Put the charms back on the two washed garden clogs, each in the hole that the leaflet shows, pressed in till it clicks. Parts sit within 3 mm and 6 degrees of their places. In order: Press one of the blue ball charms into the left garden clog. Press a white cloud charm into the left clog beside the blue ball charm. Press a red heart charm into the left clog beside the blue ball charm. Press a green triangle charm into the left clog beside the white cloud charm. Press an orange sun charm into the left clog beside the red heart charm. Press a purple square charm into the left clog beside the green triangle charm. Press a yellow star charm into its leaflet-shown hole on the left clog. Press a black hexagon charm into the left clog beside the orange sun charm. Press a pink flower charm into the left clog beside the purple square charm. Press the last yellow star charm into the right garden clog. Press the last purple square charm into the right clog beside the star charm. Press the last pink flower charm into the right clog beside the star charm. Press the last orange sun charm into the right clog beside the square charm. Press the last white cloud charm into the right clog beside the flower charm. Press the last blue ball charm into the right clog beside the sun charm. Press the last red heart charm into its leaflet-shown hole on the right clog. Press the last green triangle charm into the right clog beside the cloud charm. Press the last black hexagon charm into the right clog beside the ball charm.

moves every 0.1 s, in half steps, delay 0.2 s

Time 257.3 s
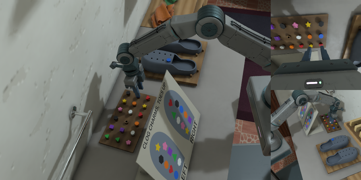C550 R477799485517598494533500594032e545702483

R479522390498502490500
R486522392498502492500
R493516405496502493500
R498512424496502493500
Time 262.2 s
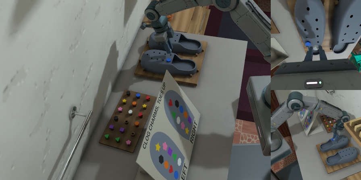C550 R518788546528596491529500596020e568688511

hold
hold
R500520498
R501536498500500500490
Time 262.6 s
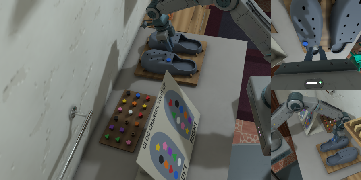C550 R519788547528596491529500596020e568688511

R500538498500500500490
R500528500500500500490
R500528500
R500532500
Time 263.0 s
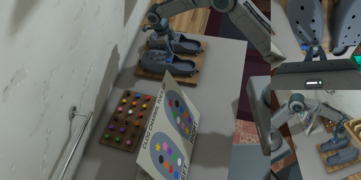C550 R519795547528596491529500596020e566691512

R500530500
R500534500
R500536500
R500530500
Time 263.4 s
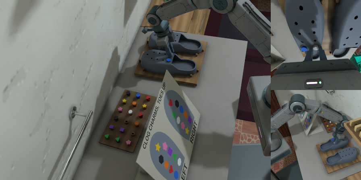C550 R519797547528596491529500596020e565692513

R500512500e506502507
R500494500
R500492500
R500492498
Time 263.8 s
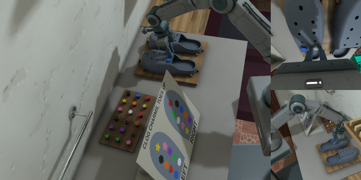C550 R519797547528595491529500596020e566692514

R500494498
hold
hold
hold
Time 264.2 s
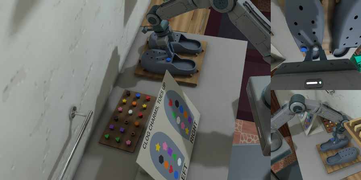C550 R519796547528595491529500596020e566692513

R500504500
R500506502500500500512
R500506502
hold
hold
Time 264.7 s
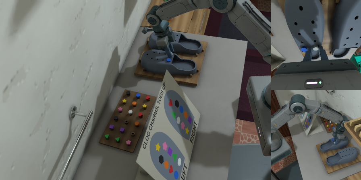C550 R519797547528595491529500596032e566692514

R500496500
R500482500
R497468495
R476472469
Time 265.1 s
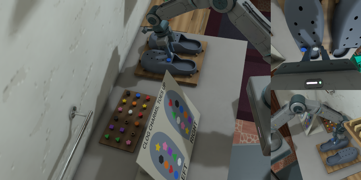C550 R519795547528595491529500596032e566691513

R454486439
R441500418500502500500
R439506412
R441508411500502500500
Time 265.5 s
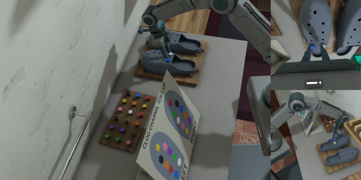C550 R511792536528596491530500595032e563691508

R443512409500502500500
R446514406
R450516405500502500500
R455520406500504500500
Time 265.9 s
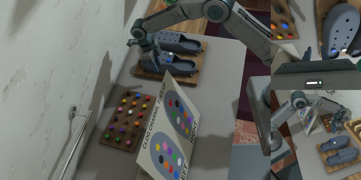C550 R499794517528596491531500595032e556694499

R457522406
R458524403498502500500
R460524403498502500500
R464528402
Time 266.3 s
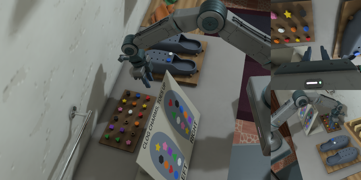C550 R489798497528595490533500594032e549699490

R467528405500502500500
R476526417
R482520434500502502500
R487514456
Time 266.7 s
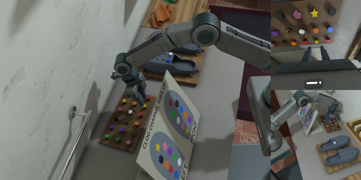C550 R483804477528595490534500594032e544705481

R491510473
R497506486
hold
hold
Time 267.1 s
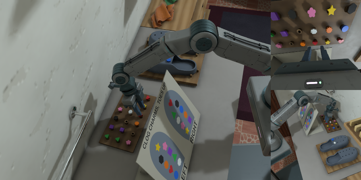C550 R481807470528596490535500594032e542707478

hold
R499520502
R498536500
R500536500
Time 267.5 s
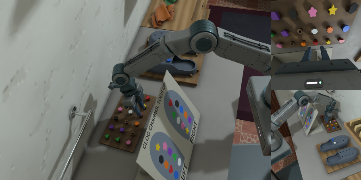C550 R481808470527596490535500594032e542708478

R500522500
hold
hold
R500500500500500500487
